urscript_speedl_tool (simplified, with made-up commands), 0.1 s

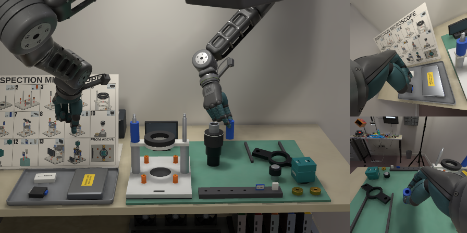R 169 578 1502, 47 87 -15, -31 0 -95, 10, tips 15 29 124, 16 63 125, 7 44 67, -10 40 58. L -277 502 1258, 0 100 0, 43 0 -90, 0, tips 21 -44 80, 17 -48 125, 6 -43 75, -10 -40 66. Base. Camera 701, 0 35 94, 100 1 0

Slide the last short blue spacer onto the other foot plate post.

right: speedl(in_tool([0.079, 0.067, -0.193, 0.05, -0.02, -0.06]), a=5)
right: rq_move(255)
right: set_thumb([0.000, 0.000, 0.000])
right: set_index([0.000, 0.000, 0.000])
right: set_middle([0.000, 0.000, -0.014])
right: set_ring([0.000, 0.000, 0.000])
left: speedl(in_tool([0.000, 0.000, 0.000, 0.00, 0.00, 0.00]), a=5)
left: rq_move(255)
left: set_thumb([0.000, 0.000, 0.000])
left: set_index([0.000, 0.000, 0.000])
left: set_middle([0.000, 0.000, 0.000])
left: set_ring([0.000, 0.000, 0.000])
set_base([0.000, 0.000, 0.00])
